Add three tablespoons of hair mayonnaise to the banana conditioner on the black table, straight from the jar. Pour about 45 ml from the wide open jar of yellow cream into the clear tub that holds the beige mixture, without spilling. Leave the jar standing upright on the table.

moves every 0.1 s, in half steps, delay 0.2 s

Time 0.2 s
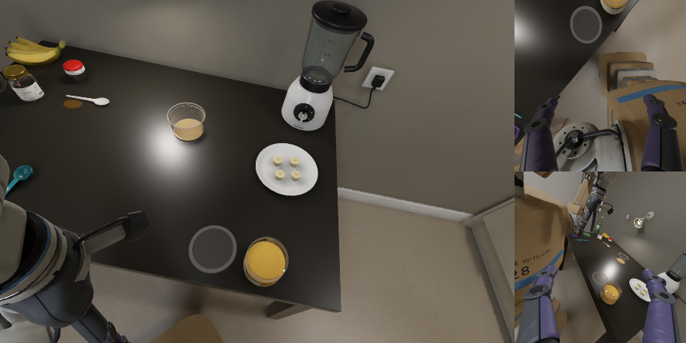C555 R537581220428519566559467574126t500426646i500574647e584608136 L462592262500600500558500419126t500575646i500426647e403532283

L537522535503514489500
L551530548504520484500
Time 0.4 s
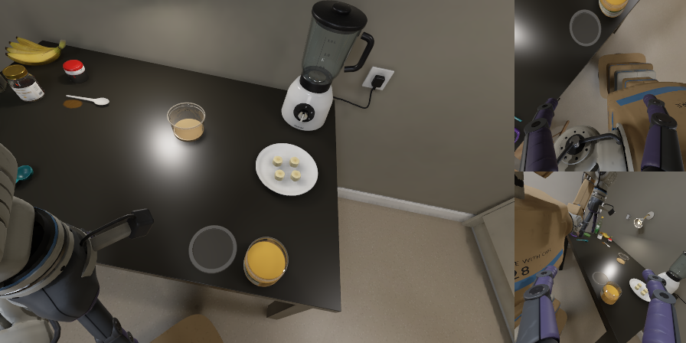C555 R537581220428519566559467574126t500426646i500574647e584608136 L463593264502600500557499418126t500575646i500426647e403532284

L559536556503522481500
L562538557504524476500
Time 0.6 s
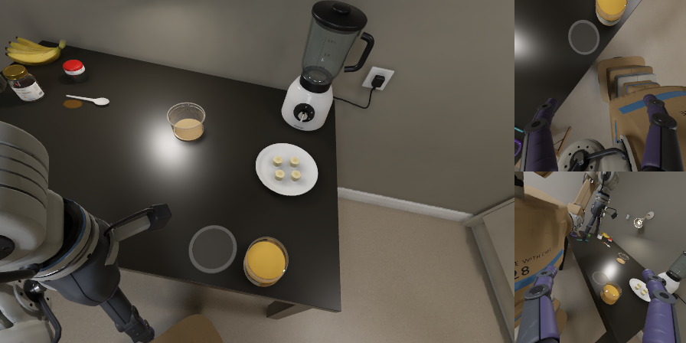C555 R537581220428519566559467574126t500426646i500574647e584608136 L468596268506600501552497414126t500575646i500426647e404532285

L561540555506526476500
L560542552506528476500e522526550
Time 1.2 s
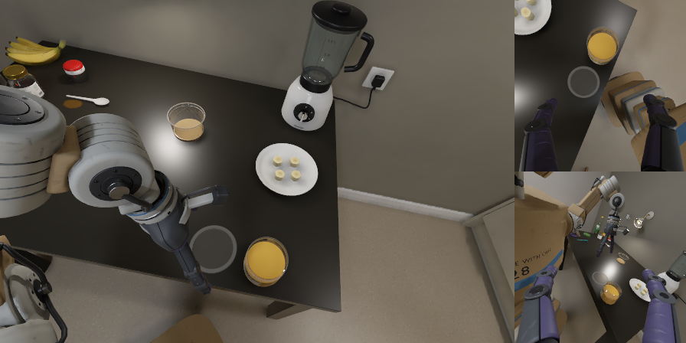C555 R538580220428519566559467574126t500426646i500574647e584608136 L488609285529596499524492403126t500575646i500426647e411538298

L543544527505526474500
L539544522505526474500
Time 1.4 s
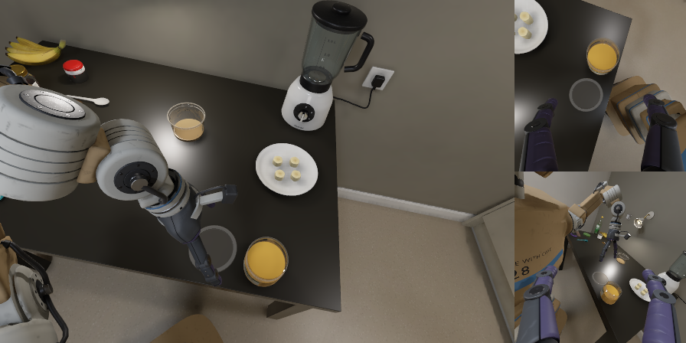C555 R537581220428519566559467574126t500426646i500574647e584608136 L494614289537593497514491401126t500575646i500426647e412541303

L533544515506526476500
L531546508506528476500
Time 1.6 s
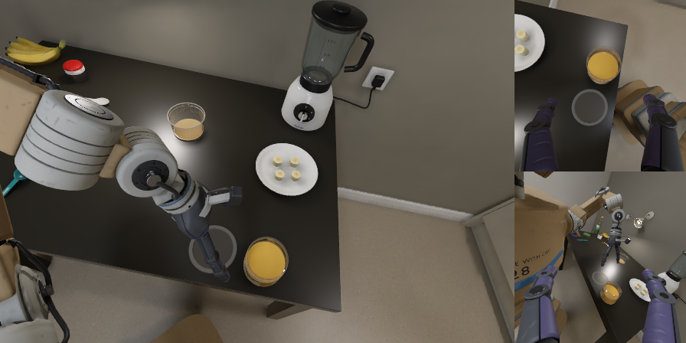C555 R537581220428519566559467574126t500426646i500574647e584608136 L498619292544590495504492400126t500575646i500426647e413546308

L526546503504526476500
L520540498504522478500
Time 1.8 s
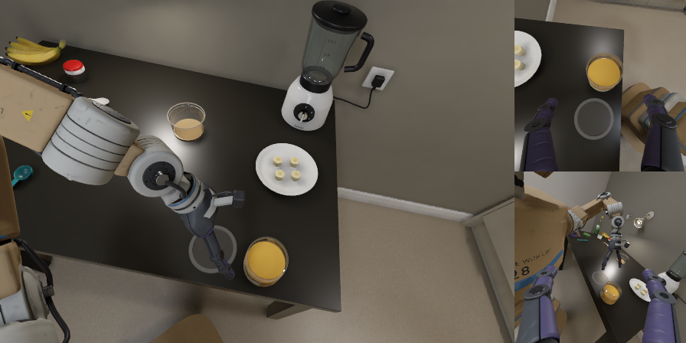C555 R537581220428519566559467574126t500426646i500574647e584608136 L502624293551586492493494400126t500575646i500426647e414551312

L513534494503520481500
L508526492503514487500
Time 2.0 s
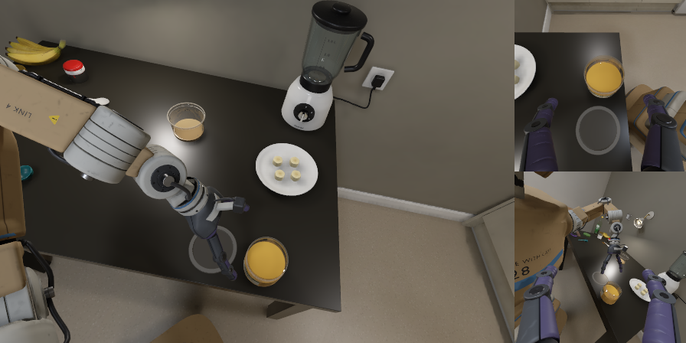C555 R537581220428519566559467574126t500426646i500574647e584608136 L505629294556582488483496401126t500575646i500426647e414557316

L504516493502508491500
L503506495501504496500
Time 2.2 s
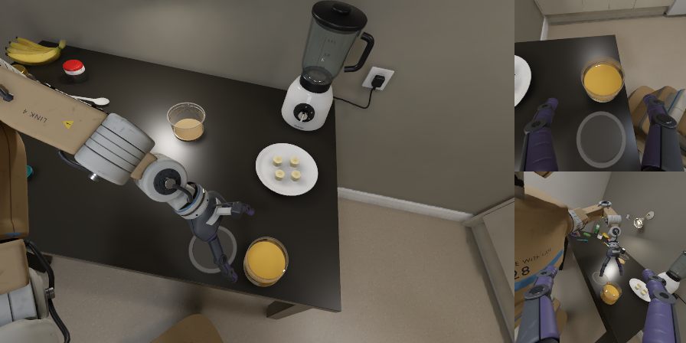C555 R537581220428519566559467574126t500426646i500574647e584608136 L507632293560578484477499403126t500575646i500426647e413562318

hold
L499498498
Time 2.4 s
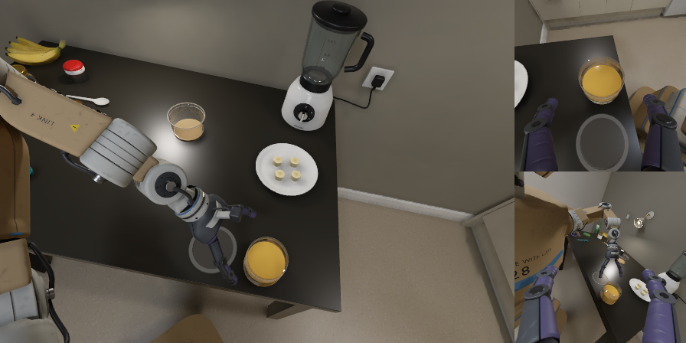C555 R537581220428519566559467574126t500426646i500574647e584608136 L507634292562577484474500403126t500575646i500426647e413564319

L498498499
hold
L503502497
L510508493t500499500i500501500
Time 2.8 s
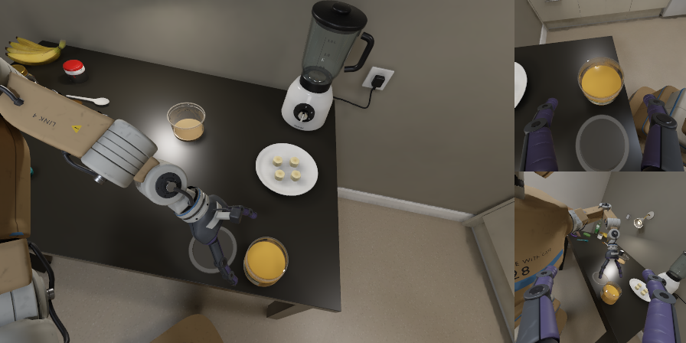C555 R537581220428519566559467574126t500426646i500574647e584608136 L507634292562577483474500403126t500575646i500426647e413565319

L522520490t500497501i500505502
L534534486t500490503i500515504
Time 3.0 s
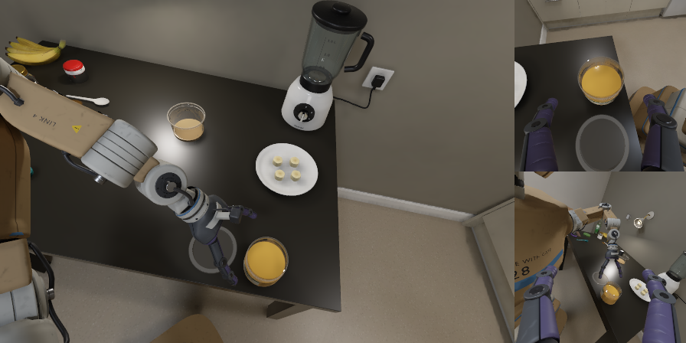C555 R537581220428519566559467574126t500426646i500574647e584608136 L508635292562577483474500403126t500575646i500426647e413565320

L539542485t500495502i500508503
L539546485t500484504i500524505
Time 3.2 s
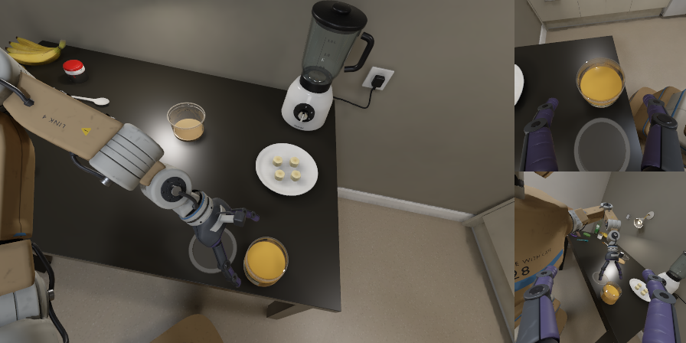C555 R537581220428519566559467574126t500426646i500574647e584608136 L510637291562577483474500403126t500573646i500427647e417564320

L534542486t500501498i500497497
L530536489i500494496
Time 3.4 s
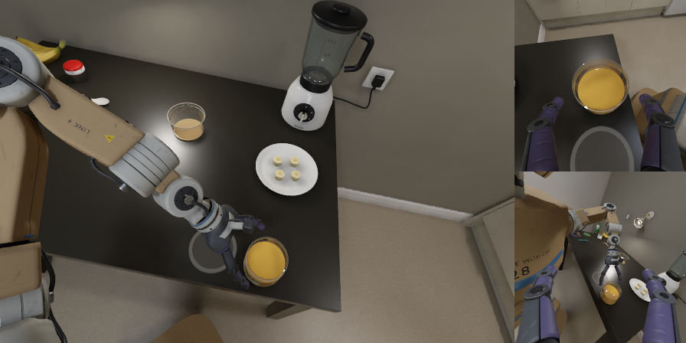C555 R537581220428519566559467574126t500426646i500574647e584608136 L515642290561577483474500403115t500567648i500436650e425563321

L523526492t500505496i500489495
L513514494t500499499i500499499
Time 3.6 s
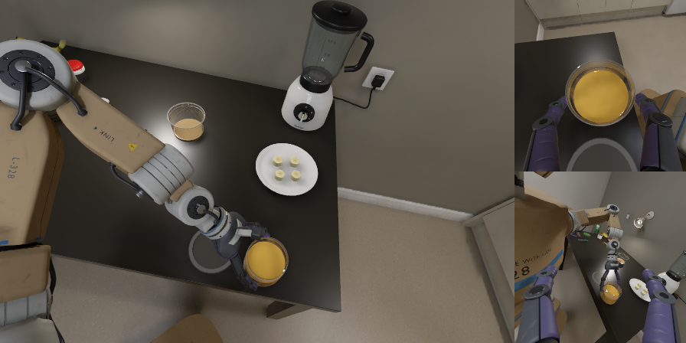C555 R537581220428519566559467574126t500426646i500574647e584608136 L518647289561577483474500403100t500561650i500445651e432564322

L505506496t500486501i500518502
Lt500499500i500500499
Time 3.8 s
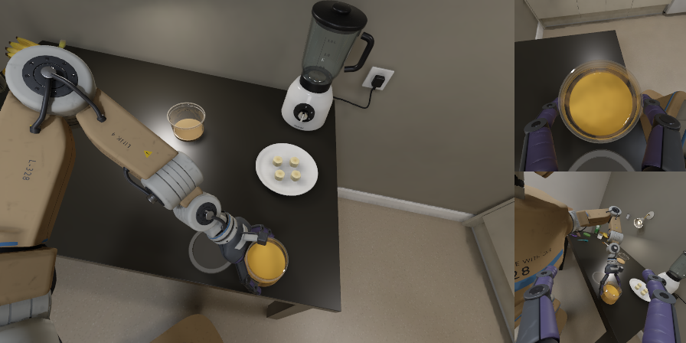C555 R537581220428519566559467574126t500426646i500574647e584608136 L521650288561577483474500403115t500567647i500435648e436565322

hold
Lt500505499i500494498
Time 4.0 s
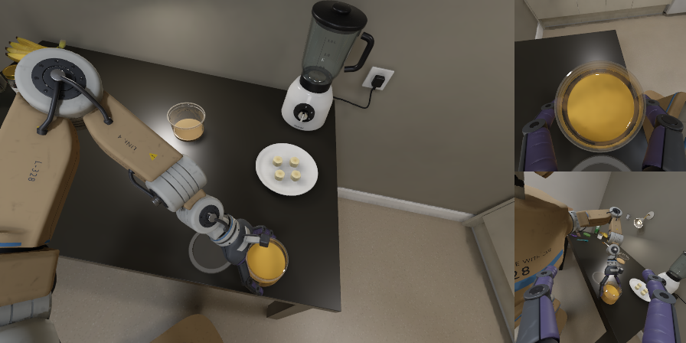C555 R537581220428519566559467574126t500426646i500574647e584608136 L522651288562577483474500403107t500563647i500439648e438566322

Lt500491499i500509499
L500498500t500489500
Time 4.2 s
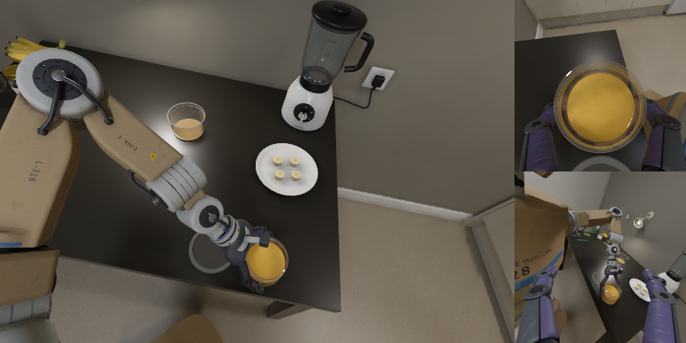C555 R537581220428519566559467574126t500426646i500574647e584608136 L522651288562577483474500403106t500562647i500440648e438566322

Lt500488500i500512500
Lt500496500i500504500
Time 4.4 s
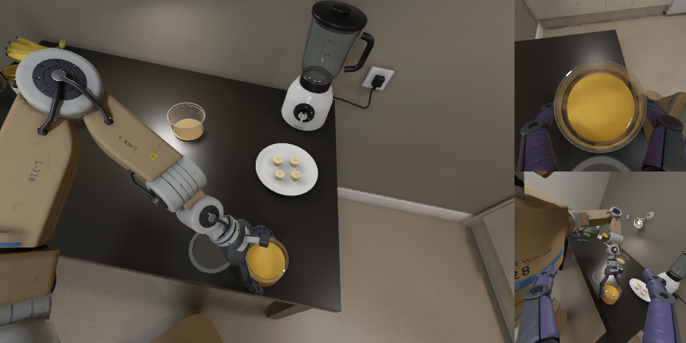C555 R537581220428519566559467574126t500426646i500574647e584608136 L522651288562577483474500403105t500562646i500440647e438566322

Lt500490501i500519500
Lt500477500i500539496
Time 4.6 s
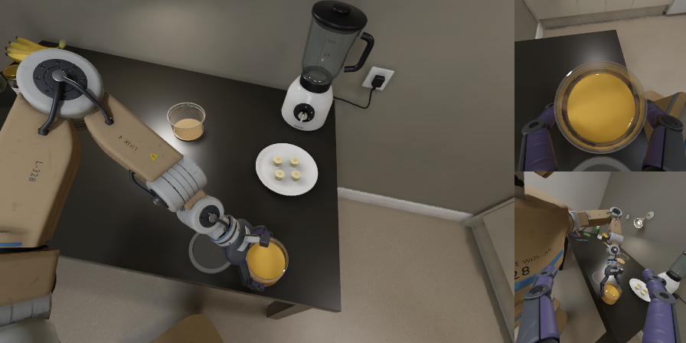C555 R537581220428519566559467574126t500426646i500574647e584608136 L522651288562577483474500403093t500555646i500446646e438566322

Lt500467497i500551489
Li500549490
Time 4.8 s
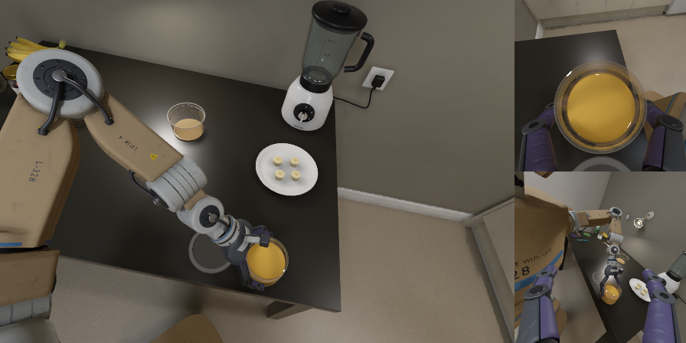C555 R537581220428519566559467574126t500426646i500574647e584608136 L522651288562577483474500403092t500555646i500447646e438566322

Lt500463495i500552487
hold
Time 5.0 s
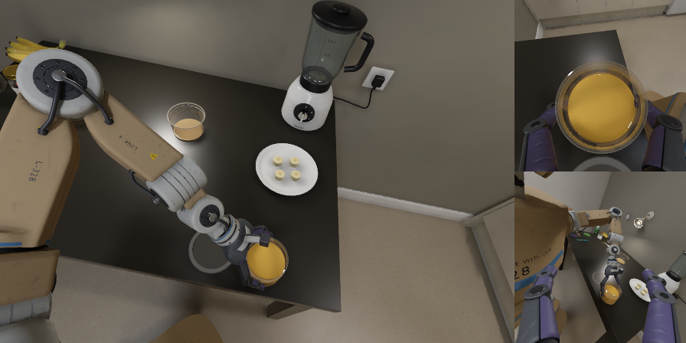C555 R537581220428519566559467574126t500426646i500574647e584608136 L522651288562577483474500403089t500554646i500449647e438566322

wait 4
L498496499
L496494499
hold
hold
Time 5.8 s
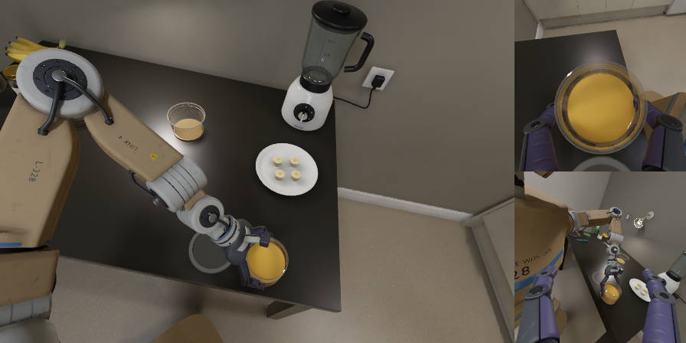C555 R537581220428519566559467574126t500426646i500574647e584608136 L522651288562577483474500403088t500554646i500449647e438566322

L499494498
L498488499
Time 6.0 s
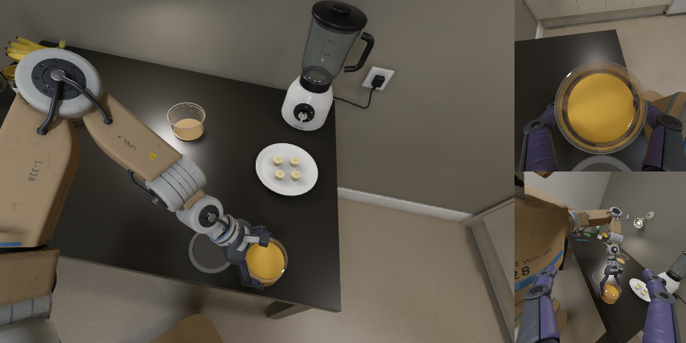C555 R537581220428519566559467574126t500426646i500574647e584608136 L522651288562577483474500403088t500554646i500449647e437566322

L497476503
L493460510
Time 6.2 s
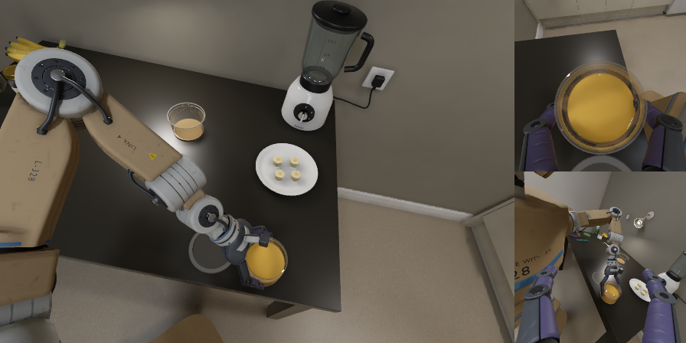C555 R537581220428519566559467574126t500426646i500574647e584608136 L522651288562577483474500403088t500554646i500449647e437566322

L486446523499498498500e457488495
L477438542500490500500e439490496
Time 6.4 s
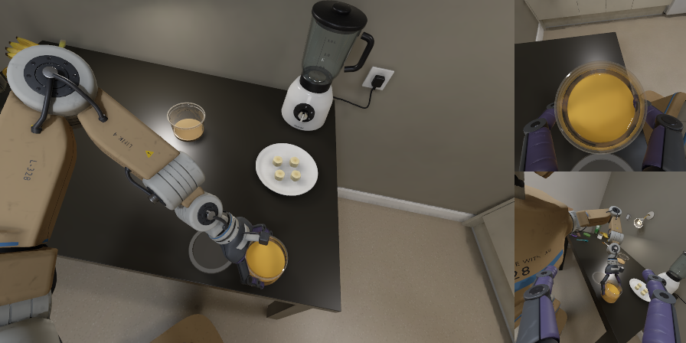C555 R537581220428519566559467574126t500426646i500574647e584608136 L522648288562577483474500403088t500554646i500449647e436565322

L467432559500482500500
L463440567497474503500
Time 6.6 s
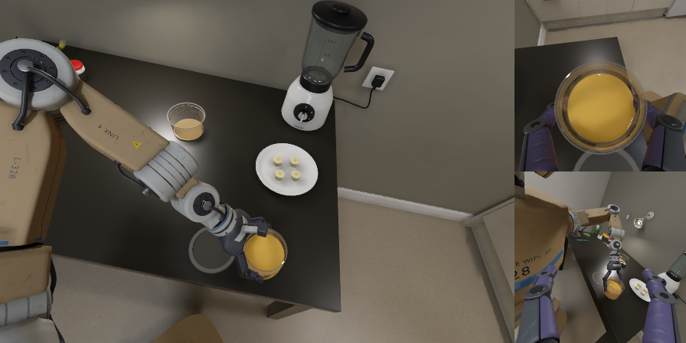C555 R538581220428519566559467574126t500426646i500574647e584608136 L520642291563576484475500403088t500554646i500449647e431563321

L460448572493468506500
L463460569494464508500
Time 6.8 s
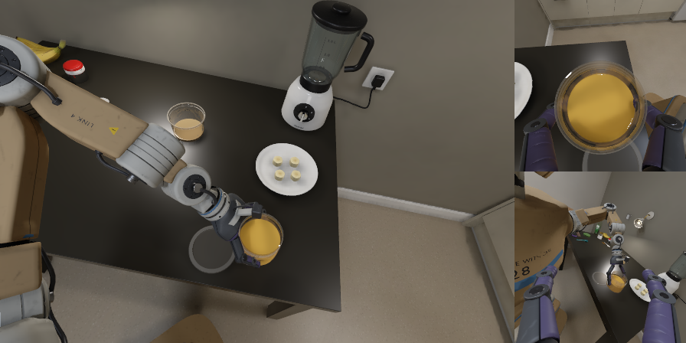C555 R537581220428519566559467574126t500426646i500574647e584608136 L516636298563576488483499401088t500554646i500449647e423563321

L466466564492464508500
L467472561490464509500
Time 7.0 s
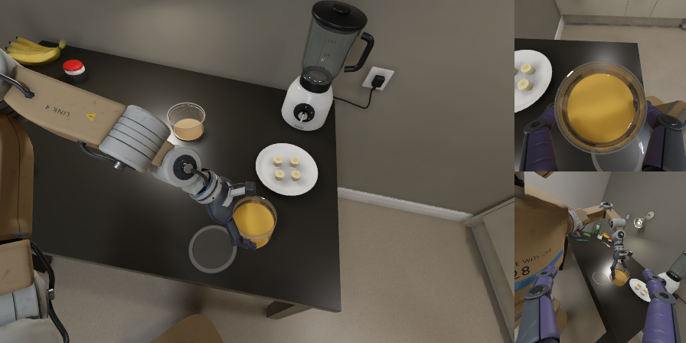C555 R537581220428519566559467574126t500426646i500574647e584608136 L512631306563578494495496400088t500554646i500449647e416563319

L468476557490464507500
L470478556490464507500
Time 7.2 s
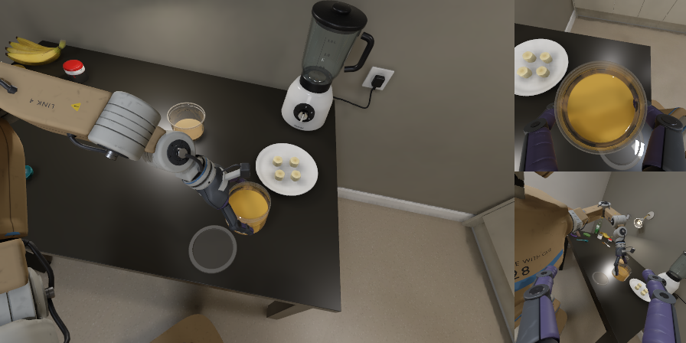C555 R537581220428519566559467574126t500426646i500574647e584608136 L508628313561579499508493401088t500554646i500449647e412563318

L470480554490464507500
L471482552489466505500
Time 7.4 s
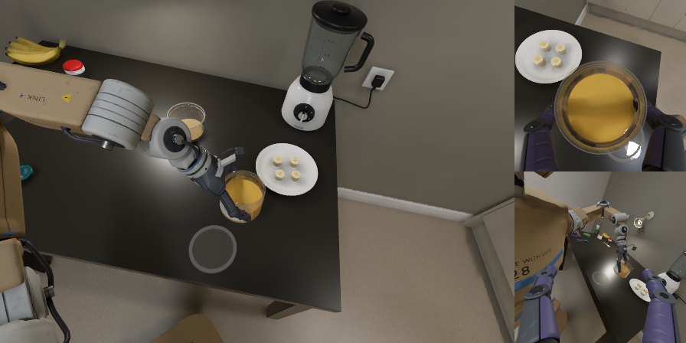C555 R537581220428519566559467574126t500426646i500574647e584608136 L505626319559581503521489403088t500554646i500449647e409563317

L472484549489466505500
L472484549488466503500
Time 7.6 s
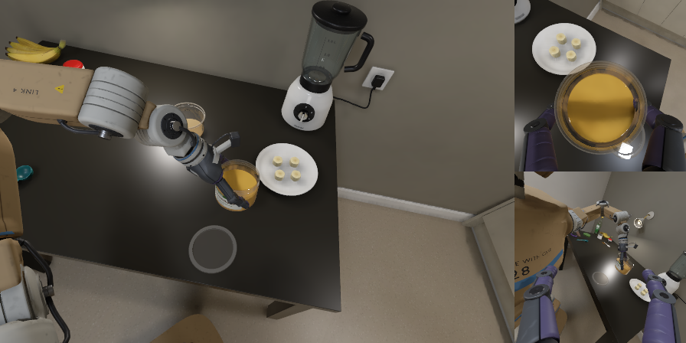C555 R537581220428519566559467574126t500426646i500574647e584608136 L502625325556582507534485407088t500554646i500449647e408563317

L472486549487464504500
L472488549486466502500e501504502
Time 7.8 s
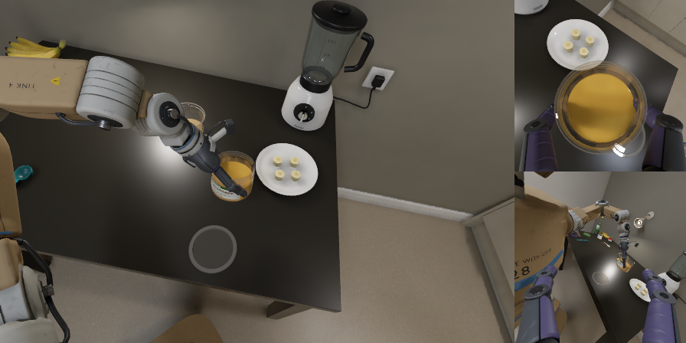C555 R537581220428519566559467574126t500426646i500574647e584608136 L499624331554584510545481413088t500554646i500449647e406563316

L474488547488466501500t500463495i500554486e501506504
L474490547488466501500e502502501
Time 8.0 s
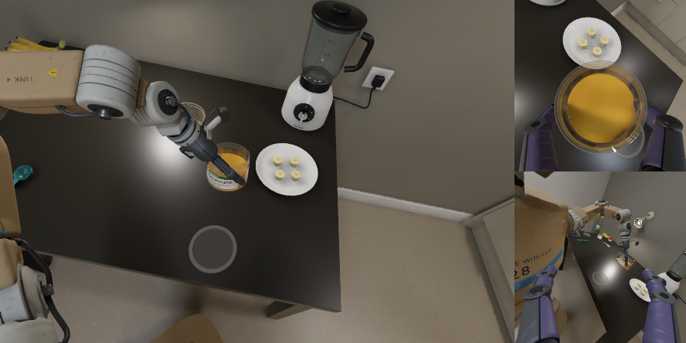C555 R537581220428519566559467574126t500426646i500574647e584608136 L496623336552585512556477420088t500554646i500449647e406563316

L474488547487466499500
L474490547487466497500
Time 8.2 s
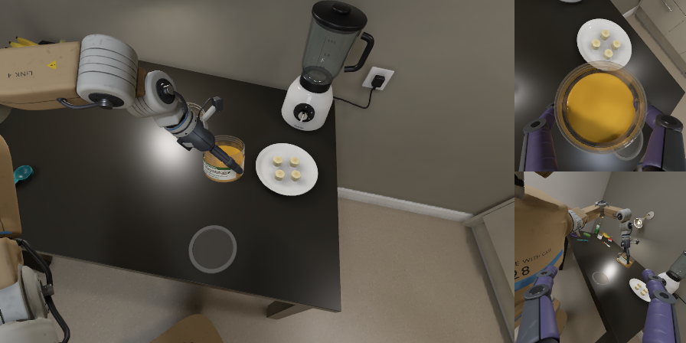C555 R537580220428519566559467574126t500426646i500574647e584608136 L493622342550585514565473429088t500554646i500449647e405564316

L474490547489466497500
L474492547489466497500
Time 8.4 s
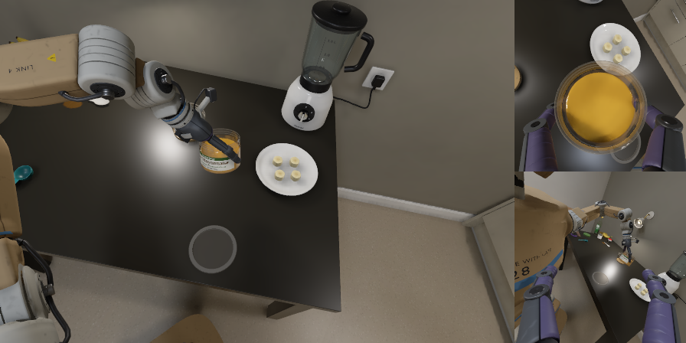C555 R537581220428519566559467574126t500426646i500574647e584609136 L490621347549586516573469440088t500554646i500449647e405564316

L472492547489466497500
L470494550488466495500
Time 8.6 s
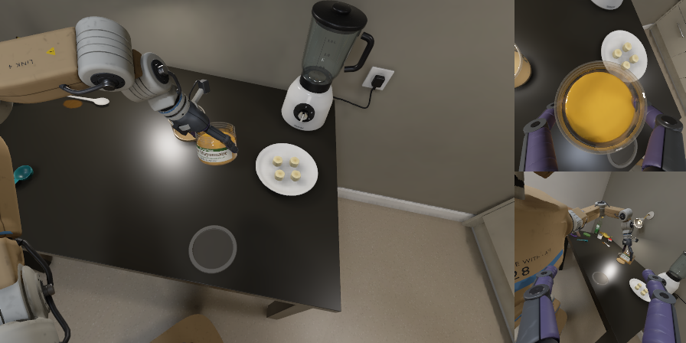C555 R537580220428519566559467574126t500426646i500574647e584608136 L487621352548586518580466450088t500554646i500449647e405565316

L471494552488466493500
L471496552487466491500
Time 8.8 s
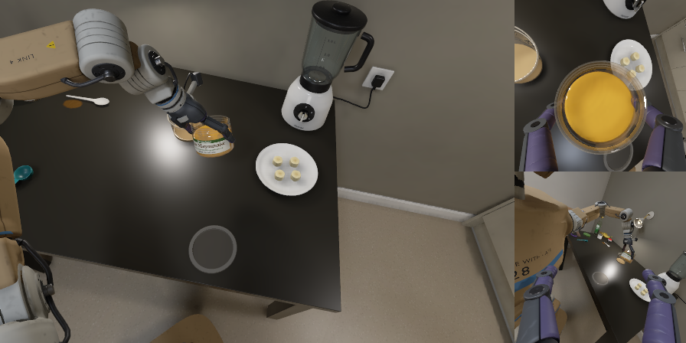C555 R537581220428519566559467574126t500426646i500574647e584609136 L484621358547586520585462463088t500554646i500449647e405565317

L468496555487468491500
L465498560487468491500
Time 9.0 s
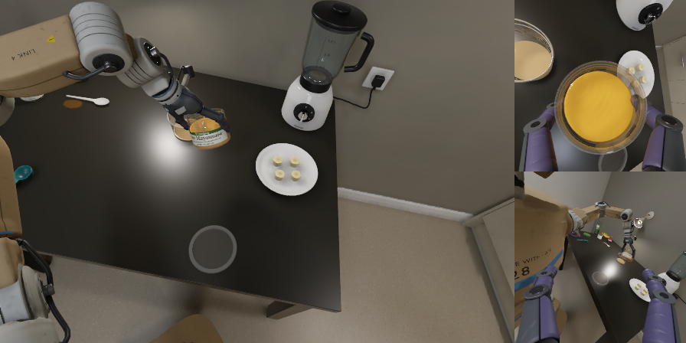C555 R537581220428519566559467574126t500426646i500574647e584609136 L481621364547586521587458476088t500554646i500449647e404565317

L464498562487470489500
L465500562488472489500
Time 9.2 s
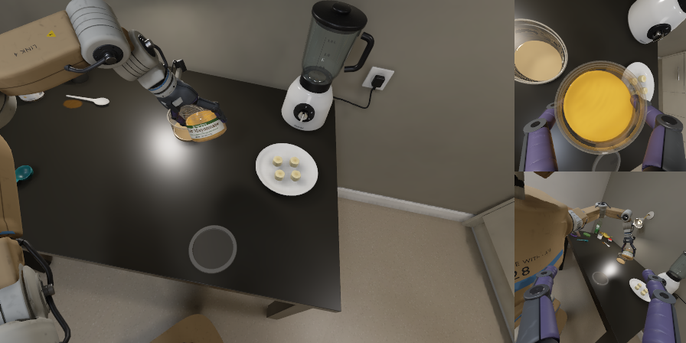C555 R537581220428519566559467574126t500426646i500574647e584609136 L478621370548585522588454488088t500554646i500449647e405566317

L470498554491476490500
L476498540493484491500
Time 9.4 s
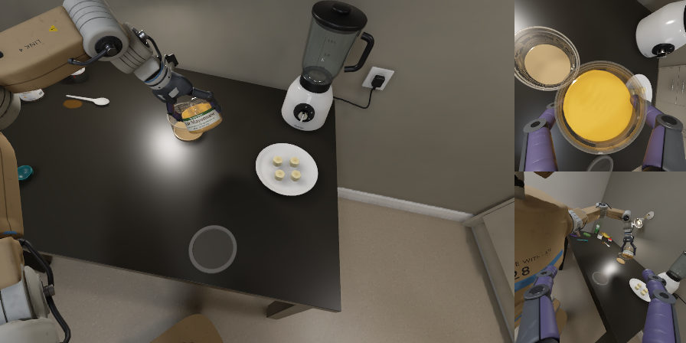C555 R537581220428519566559467574126t500426646i500574647e584609136 L474621378549584523586450501088t500554646i500449647e406567318

L484496525496490495500
L492496508
